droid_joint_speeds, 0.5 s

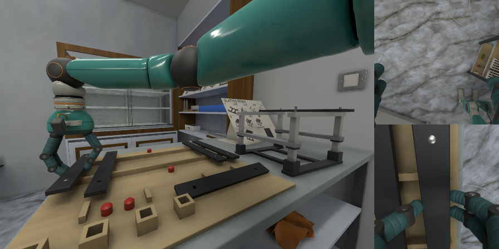R joints 100 37 -71 62 88 -89 -25, 608 -101 42, 0 0 -100, 32 95 0, 31, tips 0 -25 145, 12 23 146, -12 23 147. L joints 147 22 105 74 67 94 -155, 510 464 354, 26 0 -97, -1 -100 0, 126, tips 0 75 145, 12 -74 147, -12 -74 147. Torso joints 443. Base. Head -46 6. Camera 169 -66 186, 69 -71 -10, -72 -70 0

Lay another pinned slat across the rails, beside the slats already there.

[0.07, 0.46, 0.08, 0.54, 0.15, -0.20, 0.13, 0.87, 0.000, 0.000, 0.000, 0.000, 0.000, 0.000, 0.000, 0.000, 0.000, 0.01, 0.00, 0.00, 0.00, 0.00, 0.00, 0.00, 0.00, 0.000, 0.000, 0.000, 0.000, 0.000, 0.000, 0.000, 0.000, 0.000, -0.001, 0.000, 0.000, 0.000, 0.00, 0.00]
